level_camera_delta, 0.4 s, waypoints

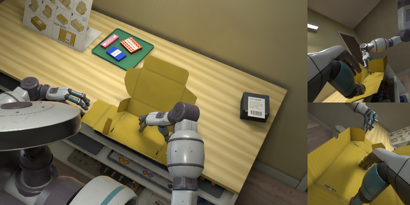R 42 1366 913, -2 100 3, -87 -3 48, 118, tips 22 -13 152, 29 125 155, 5 126 154. L -290 1325 1022, 78 61 -17, -59 79 14, 36, tips 21 -29 153, 30 -86 154, 6 -86 154. Base. Camera 2206, 2 78 63, 100 -3 0

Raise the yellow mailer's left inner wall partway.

R501515499500500502486t500504501i500501500m501500501 L510535480501505504501t500500500i500500500m500499500 B500500500
